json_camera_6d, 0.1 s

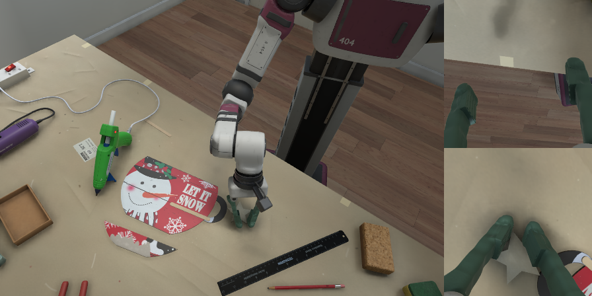R 57 181 745, -2 88 48, -99 3 -10, 13. L 615 273 609, -6 61 79, -97 -23 10, 100. Camera 710, 6 -62 -79
{"right": {"position": [0.057, 0.181, 0.745], "rotation": [0.101, 0.479, -0.872, -0.995, 0.027, -0.100], "gripper": 0.013}, "left": {"position": [0.615, 0.273, 0.609], "rotation": [-0.246, 0.755, -0.609, -0.967, -0.231, 0.104], "gripper": 0.100}}

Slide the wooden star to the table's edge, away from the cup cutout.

{"right": {"position": [0.057, 0.166, 0.765], "rotation": [0.049, 0.528, -0.848, -0.998, -0.010, -0.063], "gripper": 0.014}, "left": {"position": [0.614, 0.272, 0.608], "rotation": [-0.246, 0.754, -0.609, -0.967, -0.231, 0.105], "gripper": 0.100}}
